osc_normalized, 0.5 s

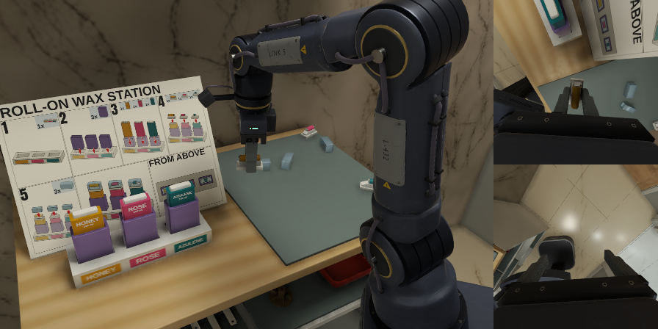R 434 -296 256, 0 0 -100, 0 -100 0, 110. L 199 499 155, 0 -1 -100, 94 34 0, 23. Base. Camera -472 318 595, 81 23 -54, 29 -96 3

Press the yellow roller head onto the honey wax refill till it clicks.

[0.001, 0.003, 0.000, 0.000, 0.000, 0.000, -1.00, -0.275, 0.705, 0.068, 0.005, 0.003, 0.260, 1.00, 0.000, 0.000, 0.000]
